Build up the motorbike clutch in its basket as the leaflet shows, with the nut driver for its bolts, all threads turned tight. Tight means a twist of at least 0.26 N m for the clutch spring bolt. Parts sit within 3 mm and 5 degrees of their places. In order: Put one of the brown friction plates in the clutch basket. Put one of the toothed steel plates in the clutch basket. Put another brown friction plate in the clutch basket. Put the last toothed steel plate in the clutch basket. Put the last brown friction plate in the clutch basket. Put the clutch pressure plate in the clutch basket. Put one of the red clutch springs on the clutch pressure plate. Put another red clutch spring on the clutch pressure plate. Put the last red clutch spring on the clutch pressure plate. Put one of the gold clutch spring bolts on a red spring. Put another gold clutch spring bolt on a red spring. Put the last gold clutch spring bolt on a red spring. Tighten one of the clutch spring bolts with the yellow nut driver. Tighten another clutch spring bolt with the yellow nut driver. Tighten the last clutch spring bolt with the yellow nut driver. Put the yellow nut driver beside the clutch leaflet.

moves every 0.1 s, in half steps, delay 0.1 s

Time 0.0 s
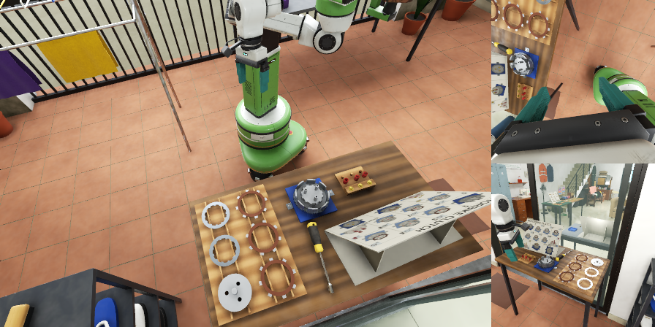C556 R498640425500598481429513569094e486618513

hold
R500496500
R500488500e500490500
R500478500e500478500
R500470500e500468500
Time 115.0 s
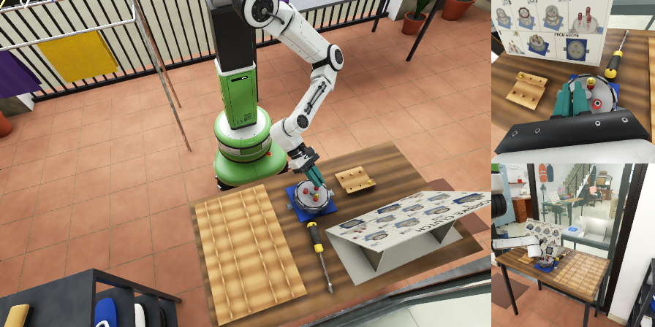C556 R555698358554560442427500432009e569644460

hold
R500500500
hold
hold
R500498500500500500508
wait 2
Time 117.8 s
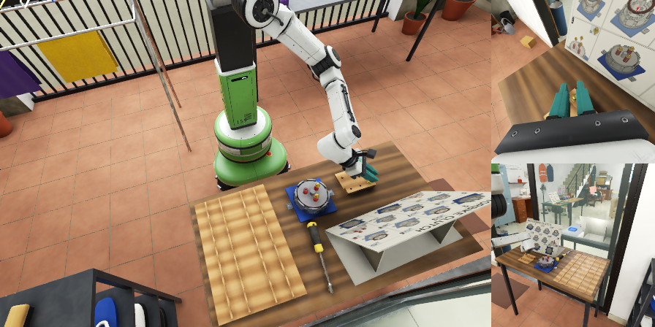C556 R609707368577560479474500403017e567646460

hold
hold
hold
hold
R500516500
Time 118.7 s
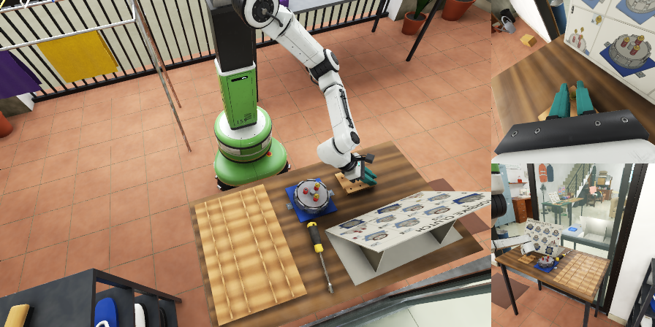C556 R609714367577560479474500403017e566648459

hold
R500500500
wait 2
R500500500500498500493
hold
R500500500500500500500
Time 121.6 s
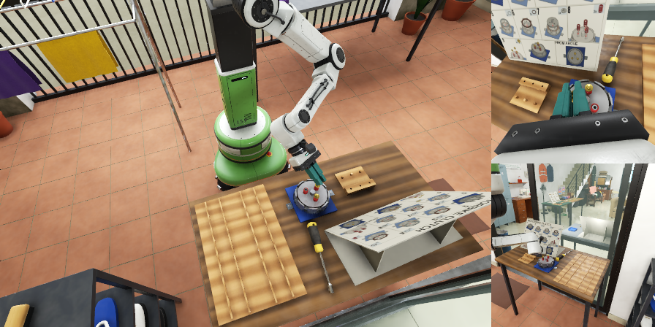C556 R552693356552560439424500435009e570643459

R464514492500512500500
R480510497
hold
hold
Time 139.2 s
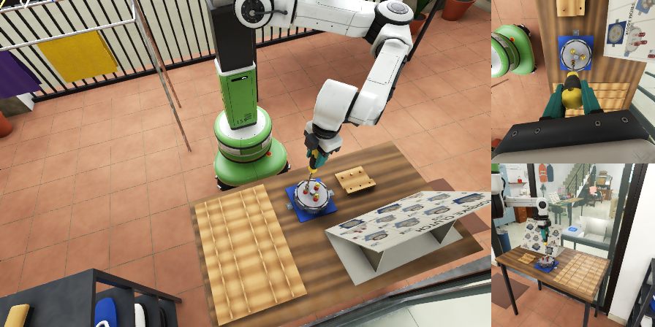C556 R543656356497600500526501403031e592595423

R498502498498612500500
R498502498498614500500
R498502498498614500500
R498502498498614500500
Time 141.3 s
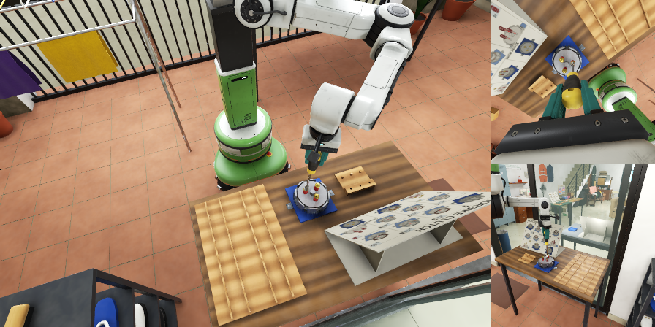C556 R542656355501600503403500523036e592593419

hold
hold
R498498500498482500500
R498498502498438500500
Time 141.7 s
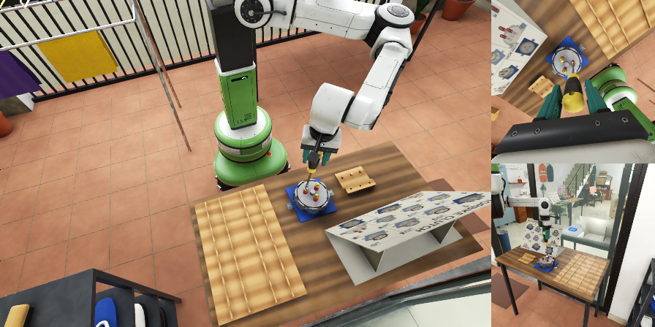C556 R542656355500600503402500518044e592594419

R500498502498402500500
R502498502498386500500e499520512
R502498502498384500500
R500496500498384498500
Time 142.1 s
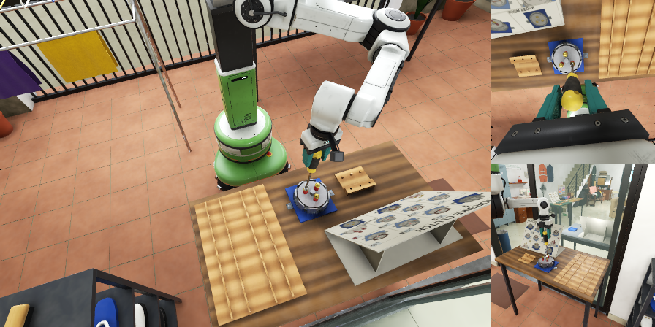C556 R542656356499600501417500444044e592598422

R500496500500384498500e498514502
R500496502500386498500
R502496502500386498500
R500498502500384498500
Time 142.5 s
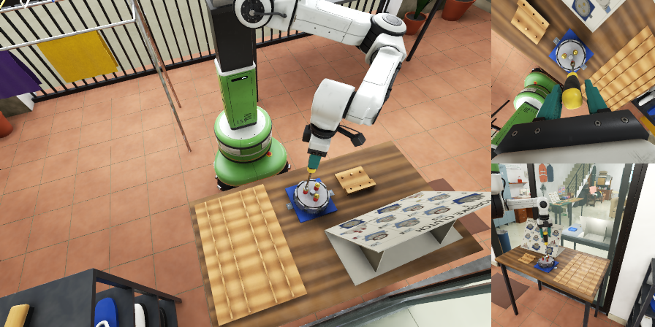C556 R542655356500600500476500403044e591601422

R500498500500384500500
R500500500500384500500e494526502
R500500500500384500500
R500500500500384500500
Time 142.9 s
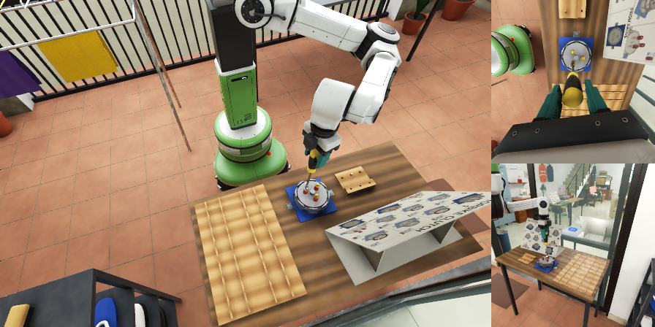C556 R543655356500600500565500424044e589608423

R500500500500386500500e496508500
R500500500500388500500e502492500
R500498502500388500500
R498498500500390500500e502496498
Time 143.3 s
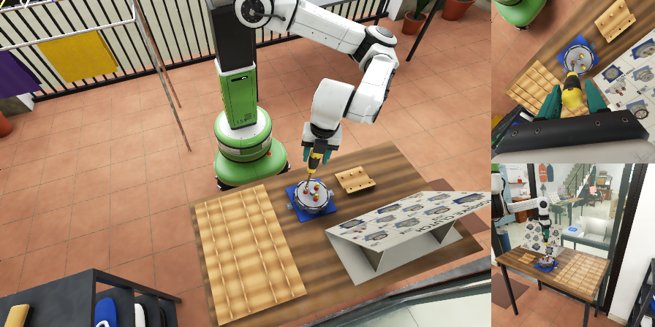C556 R543655356500600500600500497044e588611423

R500500500502390500500e502492496
R500500500502390500500e498504498
R498500500500390500500e502496500
R500500500500388500500e502496502
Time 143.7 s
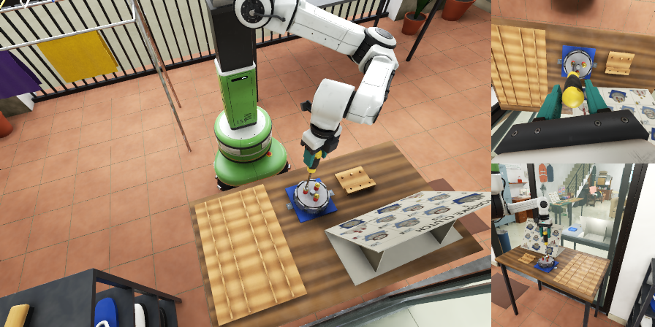C556 R542655356500600500578500563044e589610423

R500498502500386500500e498506502
R498498500500386500500e502500502
R500500500500388500500e500502500
R500500500500388500500
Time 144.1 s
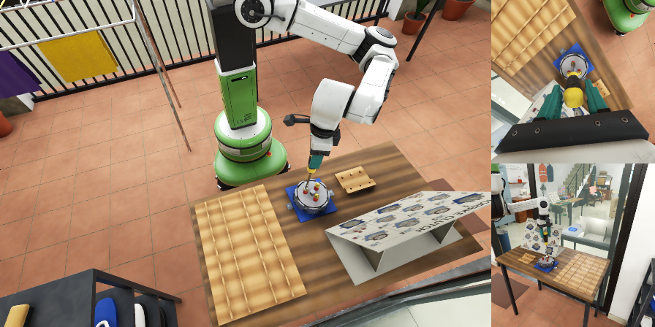C556 R542655356500600500496500600044e589610423

R500500500500390500500e490530504
R500500500500426500500
hold
hold
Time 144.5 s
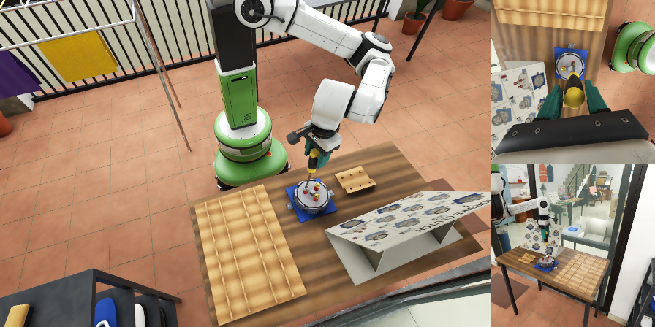C556 R543655356500600500446499584044e587614423

hold
R498498500500500500460
R498498500500500500460
R500500500500500500460
R500500502
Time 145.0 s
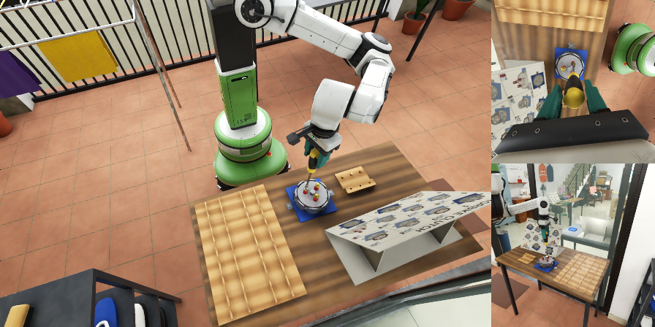C556 R542655356500600500446499584039e587614423

R500500502500500500466
hold
R500500500500522500500e510472498
R500500500500564500500e518446497
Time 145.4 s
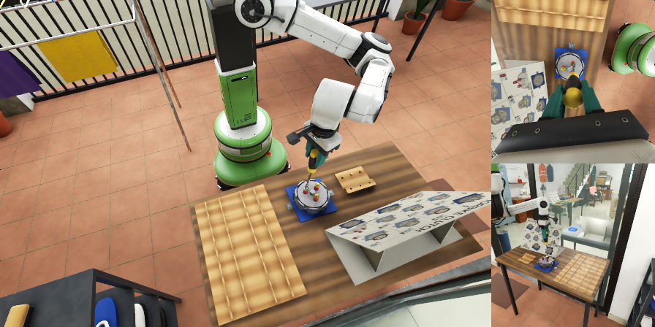C556 R542655356500600500447500585033e587614423

R500500500500598500500
R500500500500612498500e510464496
R500500500500616498500
R500500500500614500500e506468494
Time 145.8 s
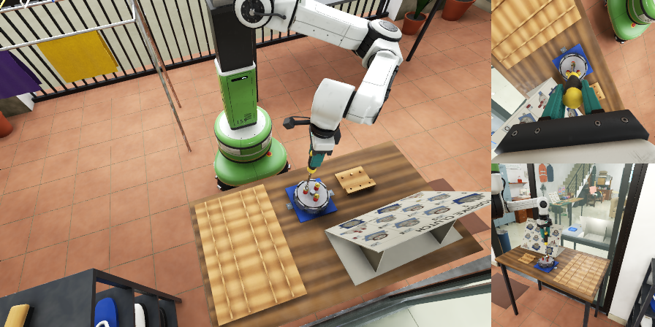C556 R542655356499600500515500599033e590605423

R500500500500614498500
R500500500498614498500
R500500500498614500500e504476498
R500500500498614500500
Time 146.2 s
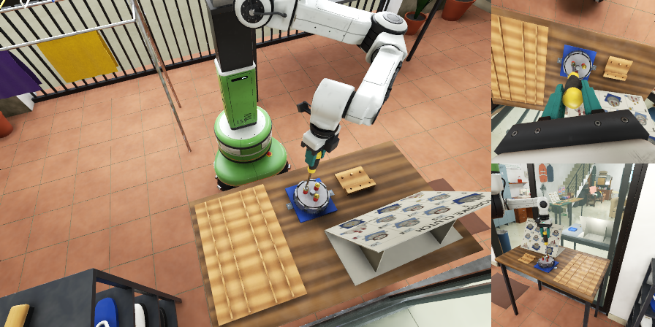C556 R542655356500600501583500555033e591600422

R500500498498616500500
R500500498498616500500e502478496
R500500498498614500500
R498500500498614500500
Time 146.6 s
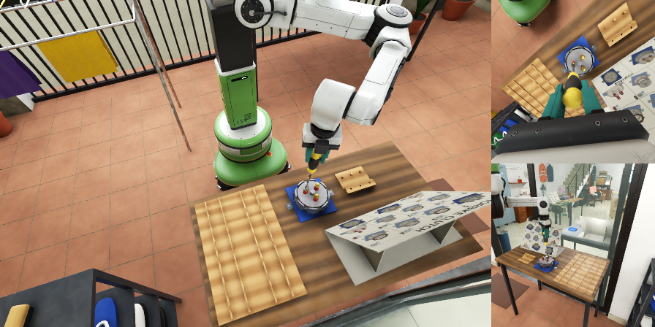C556 R543655356500600501594500465033e592594421

R498500500498614500500
R500500500498614500500
R500500500498614502500e500508506
R500500500498614502500
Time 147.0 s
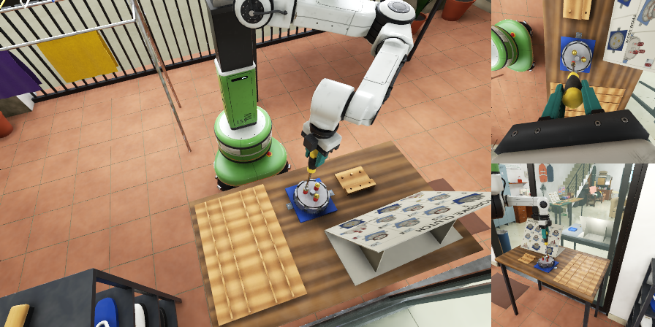C556 R543655356500600500536500407033e592593421

R498500500498614500500e500508504
R498500500500614500500
R500500500500616502500e498504500
R500500500500614502500
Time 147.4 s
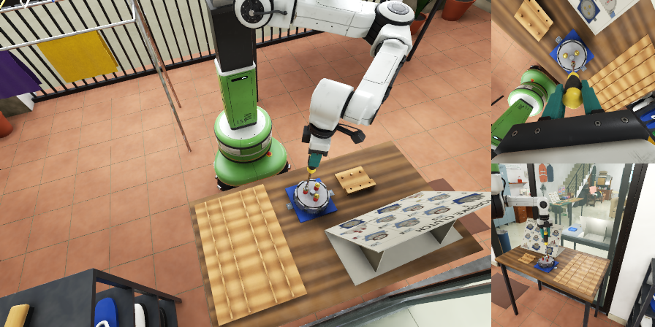C556 R542655356501600500455500411033e592593421

R500500500500614502500
R498500500500614500500e502504504
R500500500500614500500
R500500500500614500500e500504502
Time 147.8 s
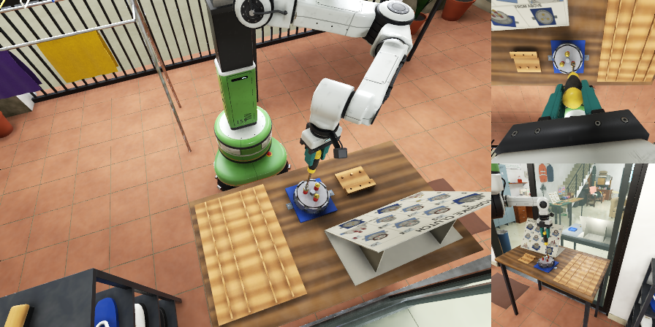C556 R542655356500600500404500473033e592593421

R500500500500594502500
R500500500500550500500
hold
R500500500500502500500
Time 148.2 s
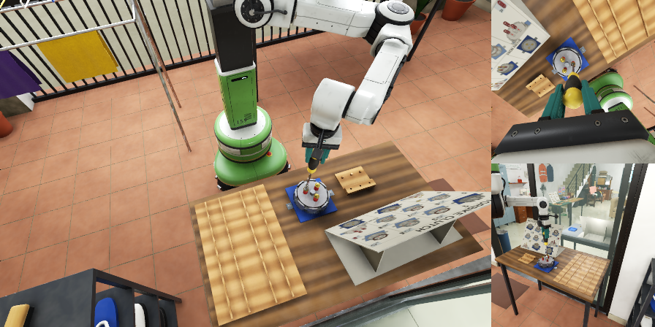C556 R542655356500600500401500516033e592593422

hold
hold
R500500500500500500511
hold
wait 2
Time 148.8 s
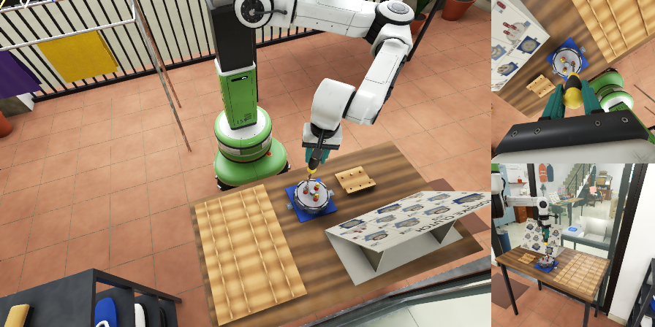C556 R543655356500600500401500516039e592593422

hold
hold
R498500502500494500500
R498500500500458500500
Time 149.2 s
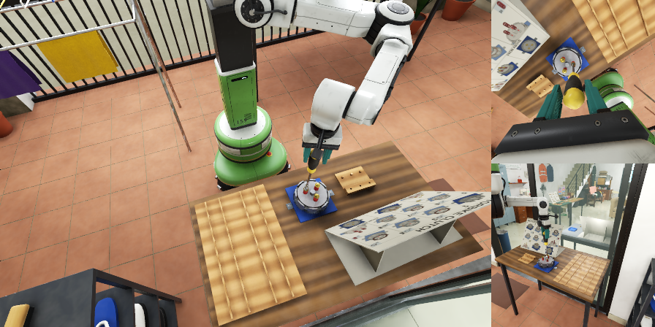C556 R542655356500600500401500515044e592593422

R500498500500414500500
R500498500500390500500
R500500502500384500500
R500500500500384500500
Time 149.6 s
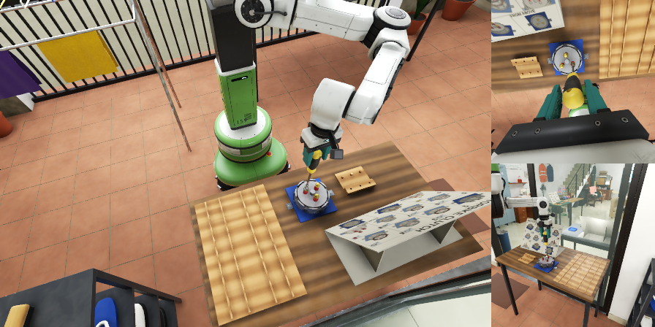C556 R542655356500600500416499446044e592598422

R500500500500384500500
R500500500502384500500e496520500
R500500500502384500500
R500498500500384498500
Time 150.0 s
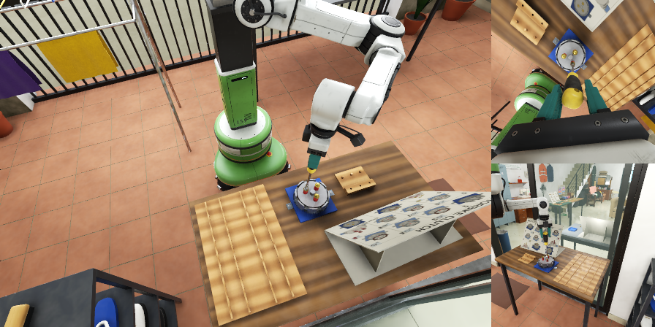C556 R542655356500600500475500403044e591602423

R500498500500384498500
R500500502500386500500e492526502
R500500500500386500500
R500500500500386500500
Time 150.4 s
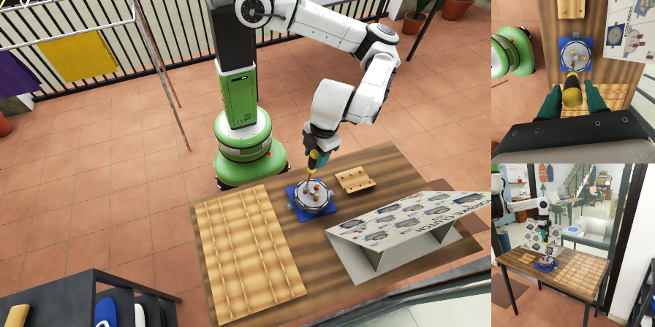C556 R543655356500600500555500417044e589608423

R498500500500388500500e498508500
R500500500500388500500e502494498
R500498502500386500500e500504502
R500500500500386500500e502496500
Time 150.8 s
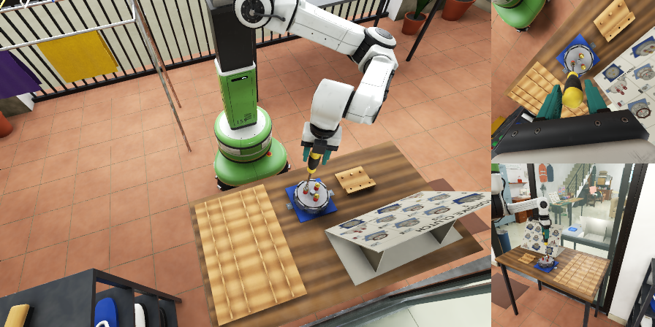C556 R543655356500600500599500484044e589610423

R500500500500388500500e500498500
R500500500500390500500e500502500
R500500500500390500500e502496500
R500498502500390500500
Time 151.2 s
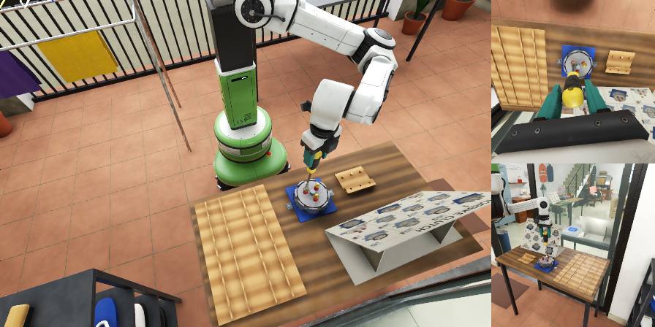C556 R543655356500600500579500562044e588611423

R500498500500390500500e502496500
R498500500500388502500e502494500
R500500500500386500500
R500500500500386500500e490526502
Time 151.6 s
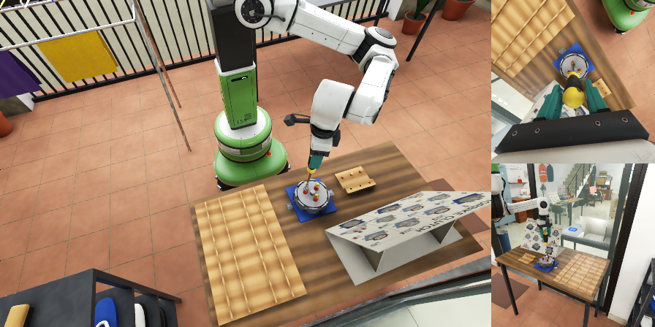C556 R542655356500600500509500600044e589610423

R498500500500386500500
R500498500500410500500
R500500500500454500500
hold
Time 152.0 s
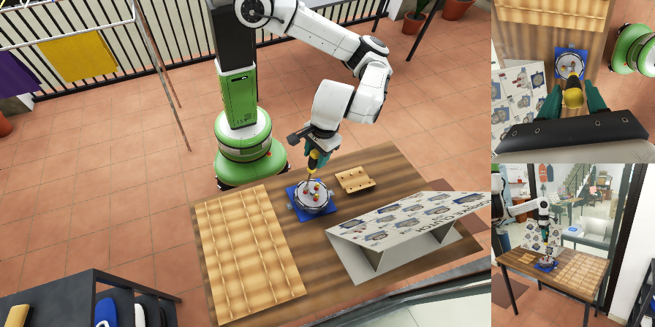C556 R543655356500600500441500581044e586617423

hold
R498500502500500500460
R498498502500500500460
R500498500500500500460
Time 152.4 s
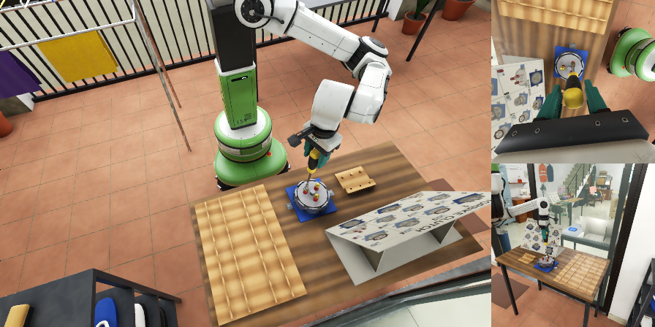C556 R542655356500600500440500580044e586617423

hold
R500500500
R500500500500500500464
hold
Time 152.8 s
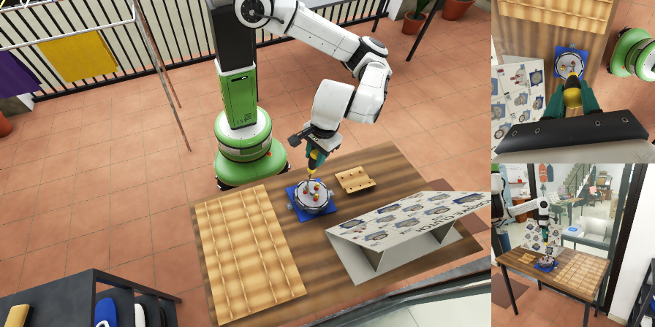C556 R542655356500600500440500580030e586617423

hold
R500500500500508500500e508482500
R498500500498548500500e528426499
R498500502498590500500e530410497
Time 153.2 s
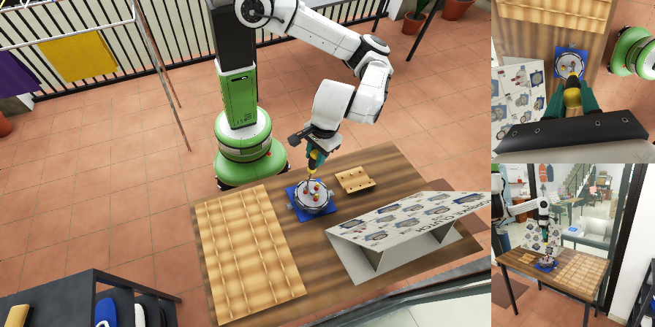C556 R542655356499600500452500588029e588611423

R500500502500610498500
R500500500500616498500e508464494
R502500500500616498500
R502500500500616498500
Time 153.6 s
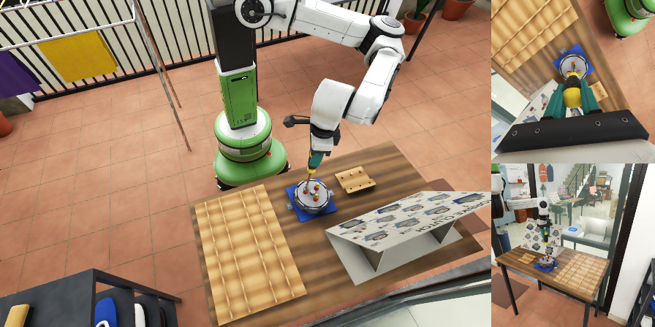C556 R542655356499600500522500598029e591602422

R500500500498616498500e504474496
R500500498498614498500
R500500498498614498500e504474496
R500500498498616498500
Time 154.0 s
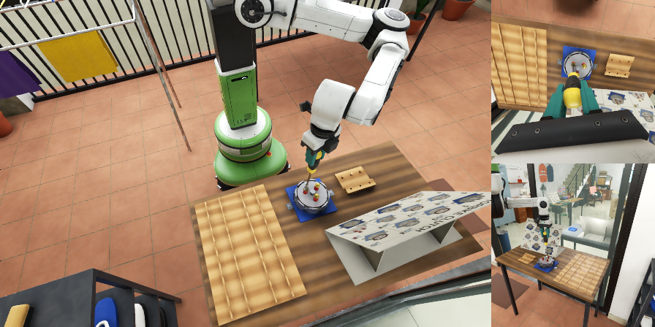C556 R542655356499600501587500549029e592597422

R500500500498616500500
R500500500498616500500
R500500500498616500500
R500500498498616500500
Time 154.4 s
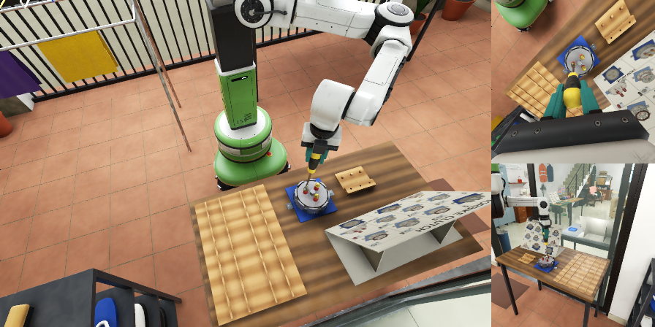C556 R542655356500600501594500467029e592594421

R500500500498616502500e500504504
R500500500498616502500
R498500500498614502500e500510506
R498500500498614502500
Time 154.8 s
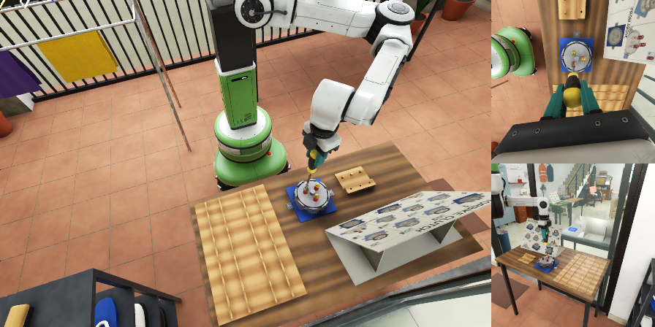C556 R543655356501600500528500404029e592593421

R498500500500616502500
R498500500500616502500e500504502
R498500500500616502500
R500500500500616502500e500506504
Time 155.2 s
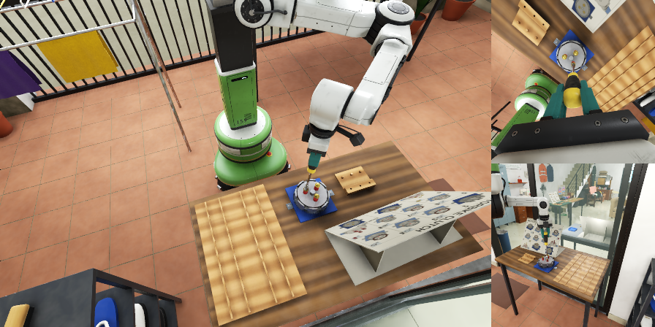C556 R542655356501600500455500410029e592593421

R500500500502616502500
R500500500502614502500e500508502
R500500502502614500500
R500500502500608500500e500504502
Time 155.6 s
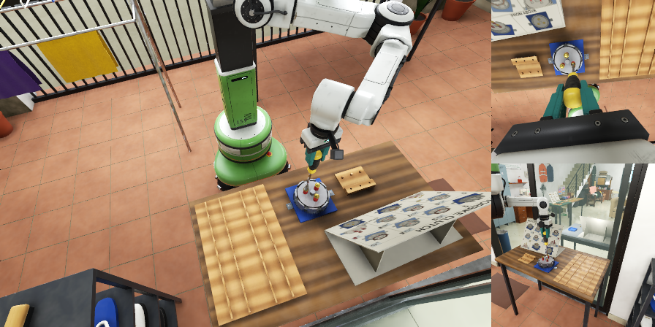C556 R543655356500600500404500474029e592593421

R500500502502570500500
R500500500502526500500
hold
hold
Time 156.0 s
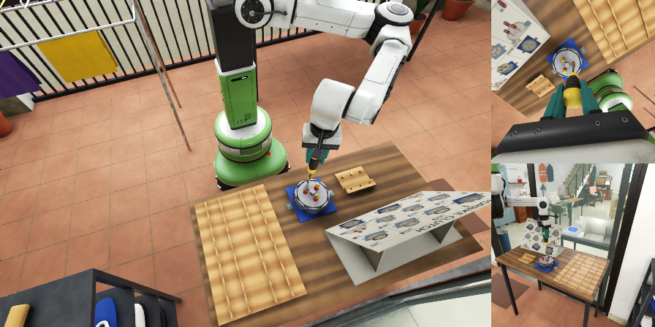C556 R543655356500600499401500515029e592594422

R500500502502500500515
hold
hold
hold
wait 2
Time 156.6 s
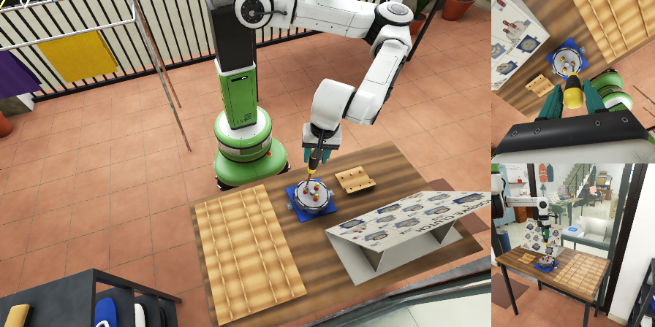C556 R543655356500600500401500515044e592594422

R500500500500474500500
R500500500500430500500
R500500500500398500500
R500498500500386498500
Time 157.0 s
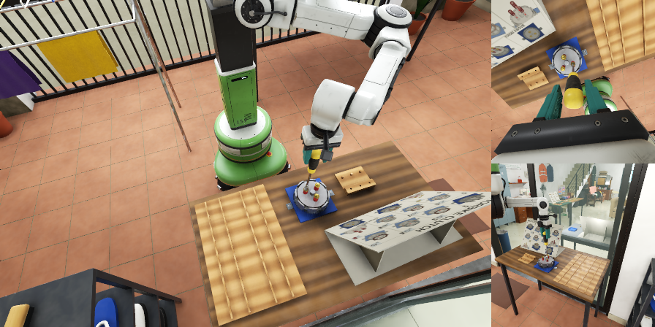C556 R543656356500600500404500472044e592597422

R498498500500384500500
R498500500500384500500
R500500500500384500500
R500498500500384500500e494520500
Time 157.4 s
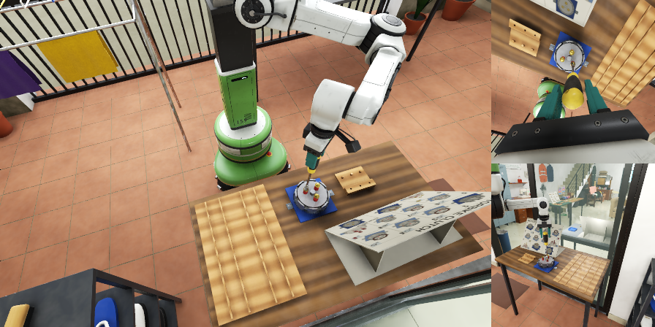C556 R542655356500600500448500414044e591601422

R500498500500384500500
R500500502500384500500
R500500502502384500500
R500500500502384500500e492526500
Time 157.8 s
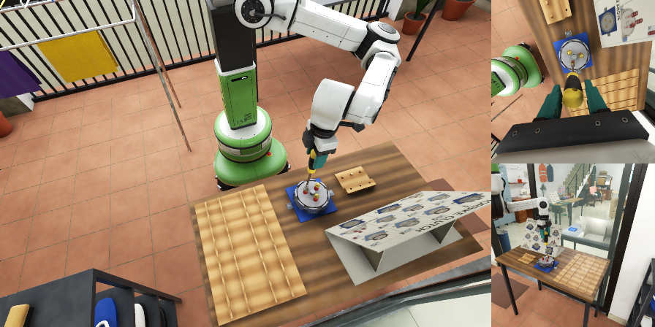C556 R543655356500600500540500408044e589609423

R500500500500386500500
R500500500500388498500e500502500
R500500500500390500500e502494500
R500500500500390500500e498502498
